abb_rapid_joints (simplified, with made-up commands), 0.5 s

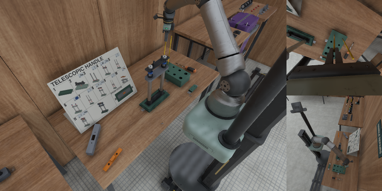R joints 22 45 -5 75 4 60 -58, 608 -262 1005, 0 0 -100, 50 -87 0, 5. Torso joints 584. Base. Camera -45 653 1633, 46 -49 -74, -72 -69 0
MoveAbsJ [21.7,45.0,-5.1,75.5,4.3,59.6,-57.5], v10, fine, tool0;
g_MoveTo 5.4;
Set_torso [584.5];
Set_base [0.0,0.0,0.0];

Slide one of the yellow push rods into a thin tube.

MoveAbsJ [21.8,42.2,-5.1,73.2,3.9,64.5,-57.2], v100, fine, tool0;
g_MoveTo 0.0;
